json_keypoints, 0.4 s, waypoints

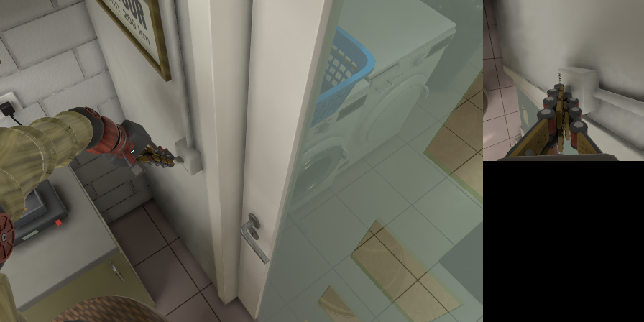R 483 175 1244, 51 -20 -84, 78 -30 55, 0. Camera 102 -267 2096, 47 28 -84, 54 -84 2
{"arm": {"points": [421.7, 199.0, 1344.9, 475.0, 178.4, 1238.9, 490.6, 172.3, 1249.8]}}

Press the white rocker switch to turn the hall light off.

{"arm": {"points": [432.0, 193.6, 1326.3, 485.9, 173.0, 1220.6, 501.5, 167.0, 1231.6]}}
